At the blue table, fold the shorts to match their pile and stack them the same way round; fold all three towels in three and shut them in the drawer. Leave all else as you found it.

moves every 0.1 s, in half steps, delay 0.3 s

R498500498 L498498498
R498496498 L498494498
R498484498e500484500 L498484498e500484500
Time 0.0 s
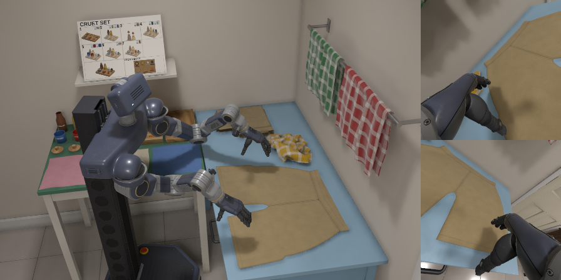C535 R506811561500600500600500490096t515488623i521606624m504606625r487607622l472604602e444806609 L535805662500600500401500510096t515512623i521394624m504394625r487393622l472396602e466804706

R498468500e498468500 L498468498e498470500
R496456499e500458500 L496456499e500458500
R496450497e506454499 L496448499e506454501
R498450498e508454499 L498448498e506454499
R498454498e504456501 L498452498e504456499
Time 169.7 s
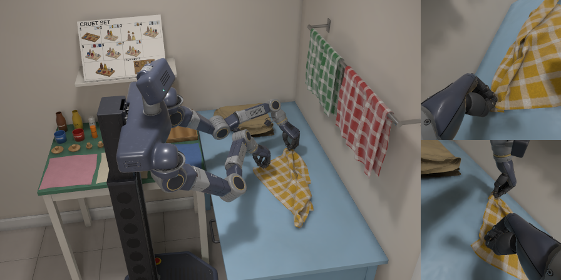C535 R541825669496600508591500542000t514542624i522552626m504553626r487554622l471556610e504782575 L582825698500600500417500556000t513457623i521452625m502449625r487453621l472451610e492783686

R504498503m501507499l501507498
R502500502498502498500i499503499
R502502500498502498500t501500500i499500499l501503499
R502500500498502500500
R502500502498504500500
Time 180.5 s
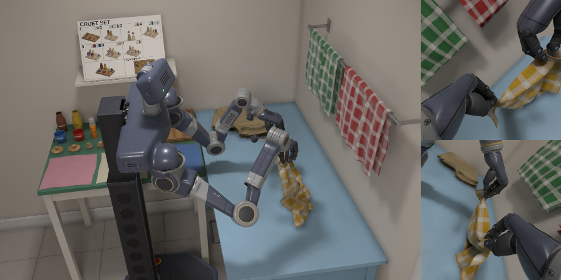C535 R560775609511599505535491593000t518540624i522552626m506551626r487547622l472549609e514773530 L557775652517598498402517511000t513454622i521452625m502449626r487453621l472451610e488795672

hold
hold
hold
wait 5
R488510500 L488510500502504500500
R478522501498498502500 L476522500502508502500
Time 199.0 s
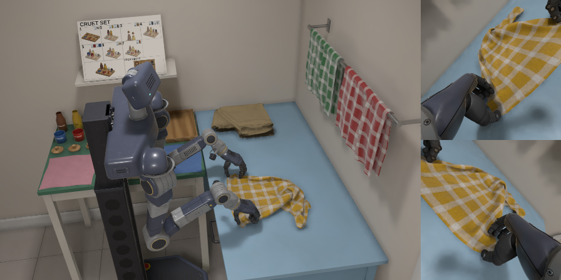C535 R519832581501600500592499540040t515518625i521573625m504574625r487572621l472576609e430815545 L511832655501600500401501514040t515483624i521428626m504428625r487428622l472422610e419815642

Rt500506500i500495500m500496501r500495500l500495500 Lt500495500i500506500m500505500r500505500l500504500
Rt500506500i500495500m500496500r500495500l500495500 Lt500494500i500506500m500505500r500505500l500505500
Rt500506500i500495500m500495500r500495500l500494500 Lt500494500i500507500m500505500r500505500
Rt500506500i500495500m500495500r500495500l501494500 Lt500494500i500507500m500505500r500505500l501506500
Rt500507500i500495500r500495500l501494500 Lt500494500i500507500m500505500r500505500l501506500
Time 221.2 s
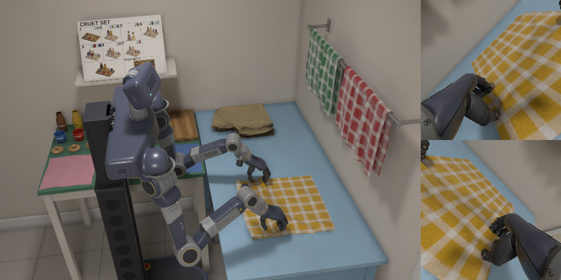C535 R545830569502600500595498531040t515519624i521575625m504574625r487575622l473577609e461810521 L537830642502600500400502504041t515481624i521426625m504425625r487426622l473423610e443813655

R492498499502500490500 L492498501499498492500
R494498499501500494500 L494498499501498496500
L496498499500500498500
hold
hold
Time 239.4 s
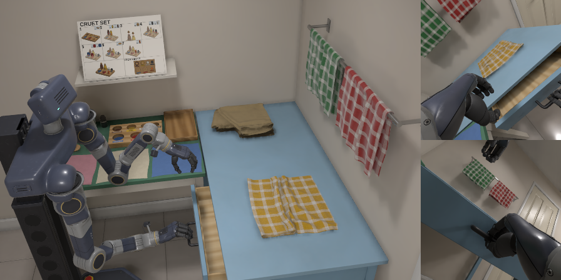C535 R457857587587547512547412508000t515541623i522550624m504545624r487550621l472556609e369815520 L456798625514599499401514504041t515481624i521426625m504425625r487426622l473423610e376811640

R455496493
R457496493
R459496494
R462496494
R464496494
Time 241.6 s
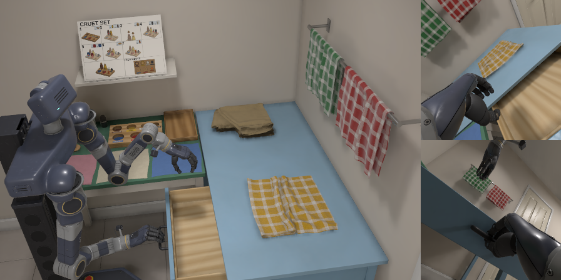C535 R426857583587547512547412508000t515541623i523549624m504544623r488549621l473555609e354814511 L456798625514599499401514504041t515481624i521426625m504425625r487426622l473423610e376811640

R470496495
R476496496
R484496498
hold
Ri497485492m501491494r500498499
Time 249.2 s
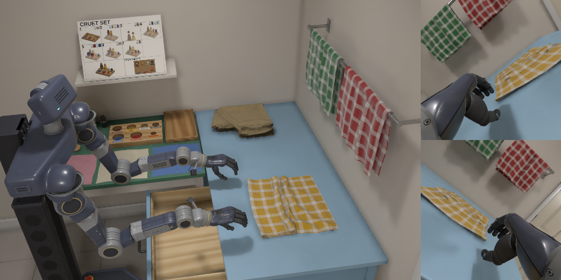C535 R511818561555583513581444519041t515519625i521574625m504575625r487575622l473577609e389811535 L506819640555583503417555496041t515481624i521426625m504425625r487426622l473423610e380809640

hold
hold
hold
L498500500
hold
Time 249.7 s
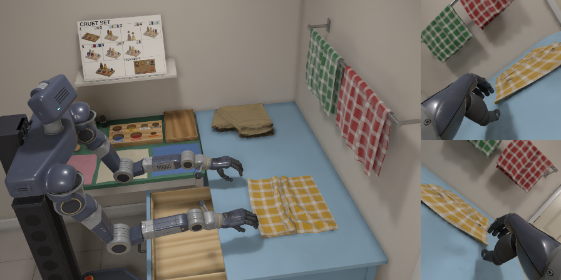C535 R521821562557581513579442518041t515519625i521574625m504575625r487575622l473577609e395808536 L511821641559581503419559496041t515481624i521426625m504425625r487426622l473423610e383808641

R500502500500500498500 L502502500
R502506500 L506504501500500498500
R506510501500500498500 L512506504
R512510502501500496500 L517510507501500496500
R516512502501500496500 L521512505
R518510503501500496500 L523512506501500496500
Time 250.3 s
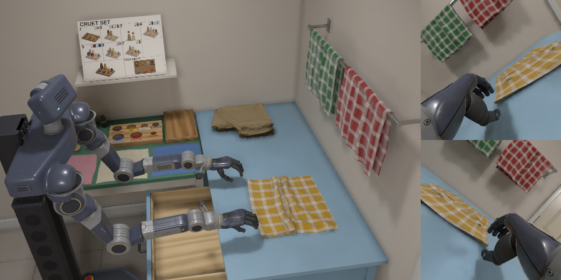C535 R521822562557581513579441518041t515519625i521574625m504575625r487575622l473577609e395808536 L512822641559581503420559496041t515481624i521426625m504425625r487426622l473423610e383808641

R518508503503500496500 L523510506501500496500
R516510502503500496500 L521510505501500496500
R518508503501500496500 L521506505501500496500
R520506503501500496500 L524506504501500496500
R522504503501500496500 L524506504501500496500
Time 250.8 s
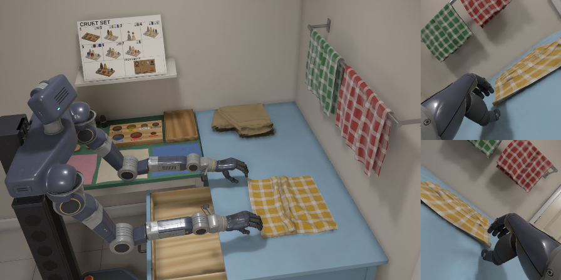C535 R526826563560579514577438518041t515519625i521574625m504575625r487575622l473577609e399807536 L518826643561579503421562496041t515481624i521426625m504425625r487426622l473423610e388805642

R522504501 L524504504
R524502502 L524502504500500498500
R524500502 L526500502
R526500504 L526500502
R526500504 L526500504
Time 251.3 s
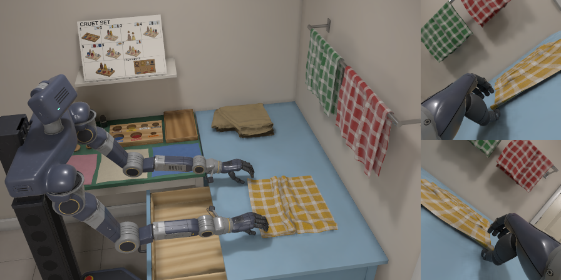C535 R532828564562577514575436517041t515519625i521574625m504575625r487575622l473577609e405804534 L525828644564577503423564496040t515481624i521426625m504425625r487426622l473423610e395801643

R522500503 L522498503
R516500502 L514498502
R508500501t500498499 L508498501
Lt500501501
hold
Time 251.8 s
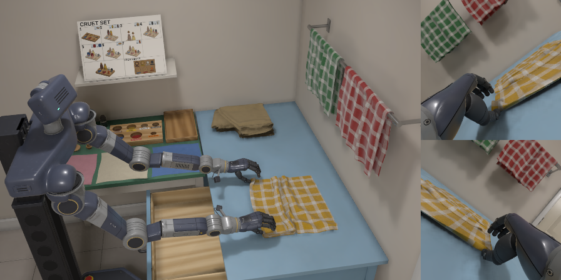C535 R540828565562577514575436518040t515520625i521574625m504575625r487575622l473577609e414798533 L533828645564577503424564496040t515480624i521426625m504425625r487426622l473423610e404793644

R498498500t500497500
Lt500502500
Rt500497501
Lt499502500
Rt499501501i500496500m500496500r500496500l500496500 L498500500500500502500t499496500i500503500m500504500r500505500l500503500
R500502500496500514500t499504500i500495500m500495500r500495500l500495500 L498502498500500514500t500495500i500504500m500505500
R500504502494500527500i500495500m500495500r500495500l500495500 L496504497498500528500t500495500i500504500m500505500r500505500l500504500
R499504504493500533500t500504500i500495500m500495500r500495500l500495500 L496504497497500534500t500496500i500504500m500505500r500505500l500504500
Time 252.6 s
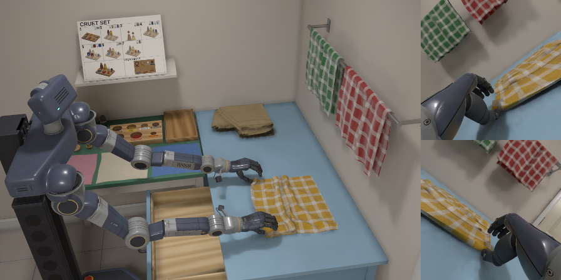C535 R541828565562577514575436517041t515519624i521574625m504575625r487575622l473577609e415797533 L534828645564577503424564496039t515480625i521426625m504425625r487426622l473423610e405792644

R496506501490500535500t500503500i500495500m500495500r500495500l500495500 L494504501498500536500t500496500i500504500m500505500r500505500l500504500
R494506499490500535500t500503501i500495500m500495500r500495500l500495500 L492504501498500536500t500497500i500504500m500505500r500505500l500505500
R494504497493502531500t500502501i500494500m500495500r500495500l500495500 L490504496499500532500t499497500i500504500m500505500r500505500l500505500
R492504497494502523500t500502501i500494500m500495500r500495500l500495500 L489502494498500524500t499498500i500504500m500505500r500505500l500505500
R490502496496500515500t500503500i500494500m500495500r500495500l500495500 L487502494500500516500t500499500i500504500m500505500r500506500l500506500
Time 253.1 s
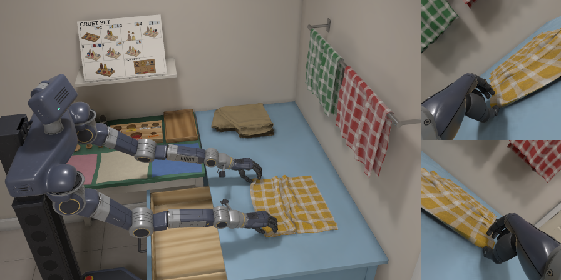C535 R540830565542590510588456521025t515527624i521567626m504567625r487567622l473570609e419791541 L533830645544590502410544495024t516471624i521432625m504433625r487434622l472429610e410784648

R490502496t500502501i500494500m500495500r500495500l500495500 L488500498501500508500t500499501i500504500m500505500r500506500l500506500
R490502496500500502500t500502501i500494500m500495500r500495500l500495500 L488500498t500499501i500504500m500505500r500506500l500506500
R490502498500500498500t500502501i500494500m500495500r500495500l500495500 L488500500500500498500t500498501i500504500m500505500r500506500l500506500
R490500498501500492500t499503501i500494500m500495500r500495500l500495500e487514508 L490502498499500492500t500497500i500504500m500506499r500506500l500506500e488512514
R490502498504500490500t499503500i500493499m500495500r500495500l500495500 L490502498500500490500t500497500i500505500m500506499r500506500l500506500e486516514
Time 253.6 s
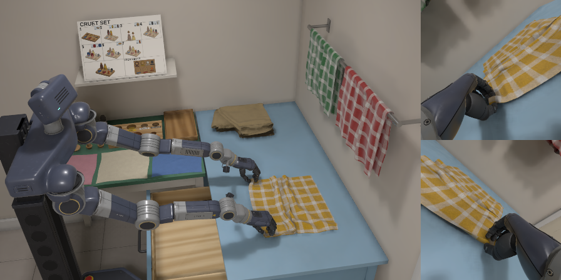C535 R538831565524597505594475522007t516535624i521557626m504559625r487559622l472561609e424784542 L530831645524597502403525495010t515465624i521439625m504441626r487443622l472439610e414778648

R490502498503500492500t500505500i499493498m500494500r500494500l500495500 L490502498501500492500t500496500i500505500m500505500r500505500l501506499
R492504497501500494500t500504500i499496499m500493499r500494500l500495500 L494500497501500494500i500505500m500505500l501506499
R496504497t500504499i499496499m500497499l500495500 Lt500501500i500506499m500506499
Rt501518493i499487495m501493496 L498502500i500507499m500506499l500502500
Rt503531485i498479491m501490494 Li500507499m500502499
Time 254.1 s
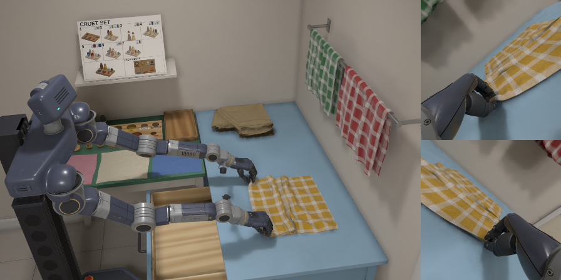C535 R536831565529595507593470521000t515538625i522552626m504554627r487552622l472554609e420788544 L529831645530595502405530495000t515461624i521443626m504447626r487451622l472447609e411782651

Rt505540478i496474488m501487493 Li500507499
Lt501491497m500505497
Rt505540478m501487493 Lt503477491i498513494m501509495
Lt505464482i497519490m501513493
Lt505461480i497520490m501514493
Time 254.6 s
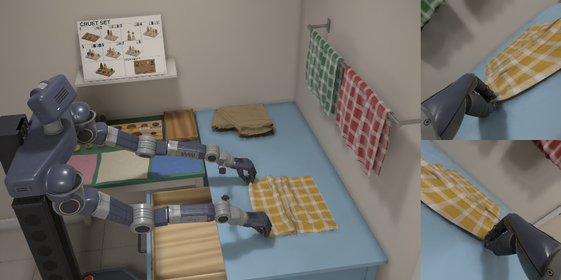C535 R536831564530595507593469521000t515539625i521553626m504552627r487547622l472549609e420789544 L529831645531595502405531495000t515463625i522448626m504449627r487453622l472451609e410783651

Li498520489
hold
hold
Li498523489
hold
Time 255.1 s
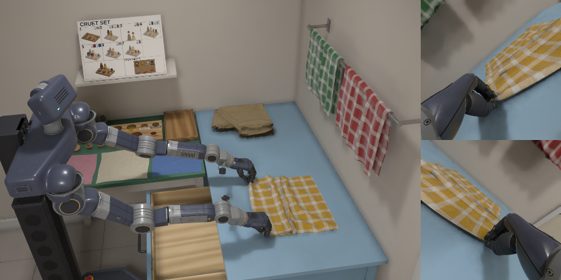C535 R536831564530595507593469521000t514542624i522552626m502550625r487547622l472549609e420789544 L528831645531595502405531495000t515461624i522447626m505449627r487453622l472451609e410783651

R496496499 L496494499
R496490499 L496488499
R496484501 L494482499
R496476499 L492476497
R494472497 L492474497
R494474499 L494474499
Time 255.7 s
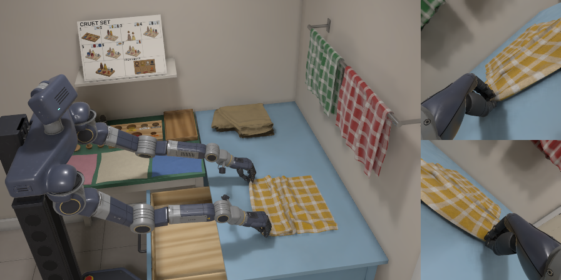C535 R536830564530595507593469521000t514542624i522552626m502550625r487547622l472549609e419790544 L528830645531595502405531495000t514459624i521446626m505450627r487453622l472451609e409783652

R496482499 L494480499
R498486498 L496486497
L496494497
hold
hold
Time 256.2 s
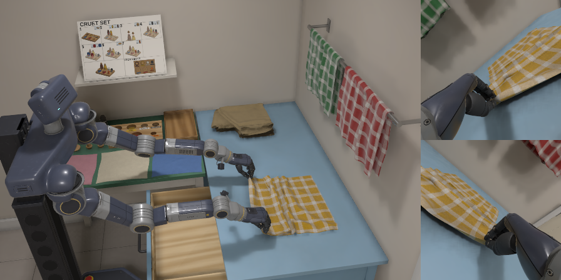C535 R535825564530595507593469521000t514542624i522552626m502550625r487547622l472549609e419790544 L527825645531595502405531495000t514459624i521446626m505450627r487453622l472451609e408784653

R496498499
hold
hold
L496496497
hold
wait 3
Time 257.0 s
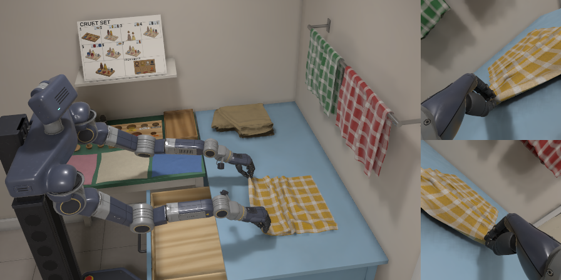C535 R535824564530595507593469521000t514542624i522552626m502550625r487547622l472549609e418790545 L527824644531595502405531495000t514459624i521446626m505450627r487453622l472451609e408784654

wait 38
R500484500 L500484500500500498500
R502466498501500496500 L502468498501500496500
R504450499501500494500 L502450498501500494500
R504442501501500494500 L502440498499500494500
R506436501503500494500 L505436497499500494500
R504436499503500492500 L505436495501500494500
R503436496501500492500 L503436496501500492500
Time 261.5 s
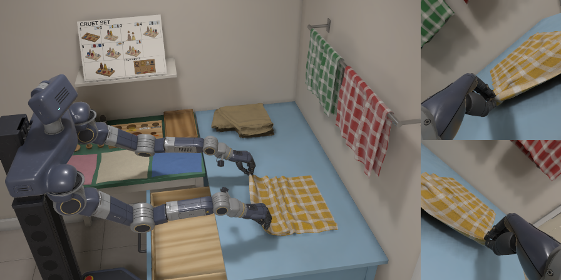C535 R536817564533594507592466521000t514542624i522552626m502550625r487547622l472549609e419789545 L528816644534594502406534495000t514459624i521446626m505450626r487453622l472451609e408782655

R501436496501500492500 L499436496501500492500
R499436496501500494500 L497434495501502492500e506482513
R497436495501498494500 L497434495499502492500
R497436495501498492500 L495436495499500494500
R497436493503500492500 L495436493501500494500
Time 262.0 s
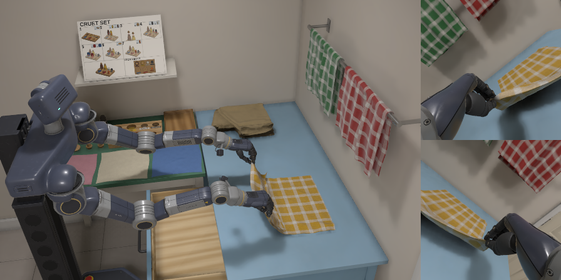C535 R538799564539591509589460520000t514542624i522552626m502550625r487547622l472549609e421786546 L529799643540591502409540495000t514459624i521446626m505450626r487453622l472451609e409779658

R495434493503500492500 L495436493501502492500
R495436493501500492500 L493436493501502492500
R495436493501498492500e511480508 L491434493501500492500
R495436491503498492500 L491436493499500492500
R493436491503500492500 L491436493499502492500
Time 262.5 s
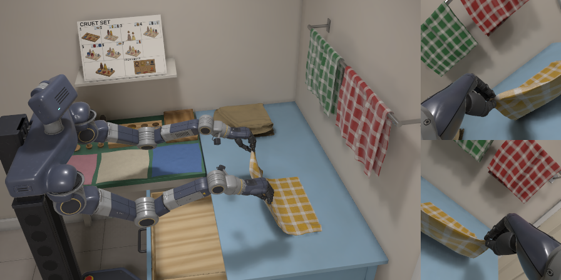C535 R538783563545589511586454520000t514542624i522552626m502550625r487547622l472549609e423784547 L529783642546589502411546496000t514459624i521446626m505451626r487453622l472451609e410776659

R493438491501500492500 L489438490501502492500
R491440491501500494500 L489440490501500494500e507478507
R491440491501500494500 L487440492499500494500e507476509
R487442490501498494500 L483442489501502494500
R481444491503498494500 L480444489501502494500
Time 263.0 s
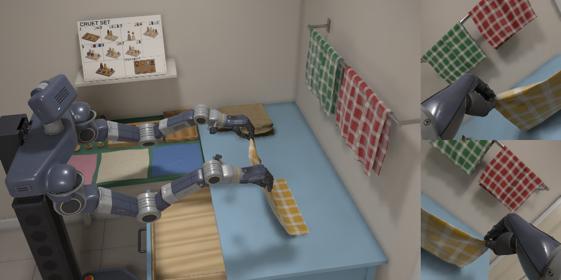C535 R537766561551585512583447520000t514542624i522552626m502550625r487547622l472549609e425779548 L527766641553585502415553497000t514459624i521446626m505451626r487453622l472451609e412773661

R476446488503498494500 L474444488
R469446489 L467446489501500496500
R466446487501500496500 L463446488501500494500
R462446486501500494500 L459448488499502494500
R458450485 L456448485499502496500
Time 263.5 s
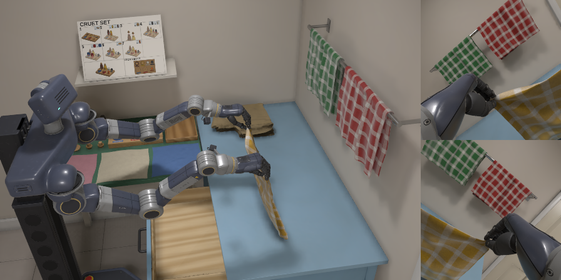C535 R533750559555582514579443520000t514542624i522552626m502550625r487547622l472549609e428775548 L523750638557582501418557498000t514459624i521446626m505451626r487453622l472451609e413768663

R456452485503498496500 L456450485501500496500
R463462488 L463462488e500486510
R475474490500500498500 L475474490500500498500
R488486496 L487486494
hold
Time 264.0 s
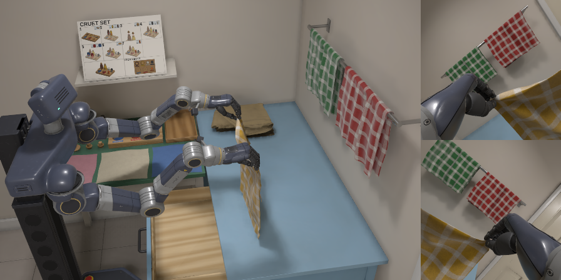C535 R522735555559579516577439520000t514542624i522552626m502550625r487547622l472549609e429773549 L511735634561579501421561498000t514459624i521446626m505451626r487453622l472451609e412765666

hold
hold
hold
hold
R496498497
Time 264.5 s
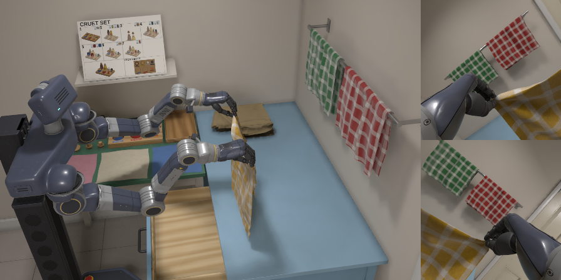C535 R520733555559579516576439520000t514542624i522552626m502550625r487547622l472549609e429772549 L509733634561579501421561498000t514459624i521446626m505451626r487453622l472451609e413764666

R494498497
hold
hold
R498498500
hold
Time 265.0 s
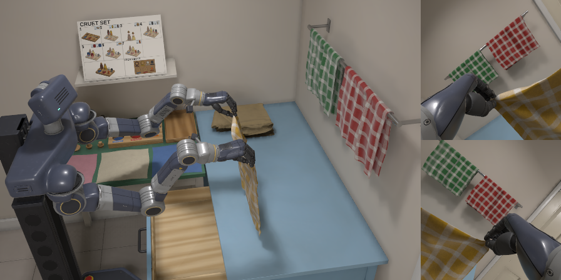C535 R520733554559579516576439520000t514542624i522552626m502550625r487547622l472549609e429772549 L509733634561579501421561498000t514459624i521446626m505451626r487453622l472451609e413764666

hold
hold
hold
hold
hold
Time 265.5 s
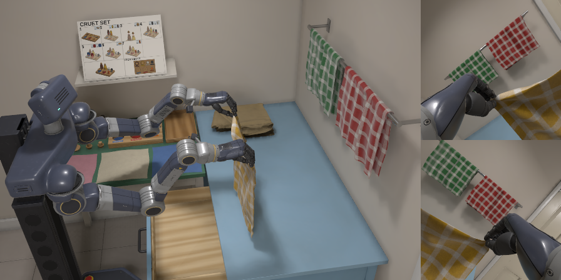C535 R520733555559579516576439520000t514542624i522552626m502550625r487547622l472549609e429772549 L509733634561579501421561498000t514459624i521446626m505451626r487453622l472451609e413764666

hold
hold
hold
hold
hold
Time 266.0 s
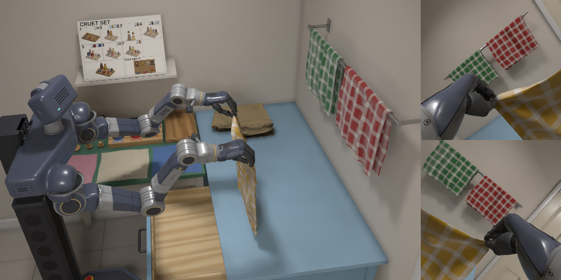C535 R520733555559579516576439520000t514542624i522552626m502550625r487547622l472549609e429772549 L509733634561579501421561498000t514459624i521446626m505451626r487453622l472451609e413764666

hold
hold
hold
hold
hold
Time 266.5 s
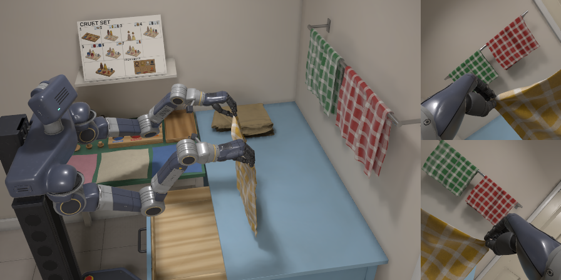C535 R520733555559579516576439520000t514542624i522552626m502550625r487547622l472549609e429772549 L509733634561579501421561498000t514459624i521446626m505451626r487453622l472451609e413764666

hold
hold
hold
hold
hold
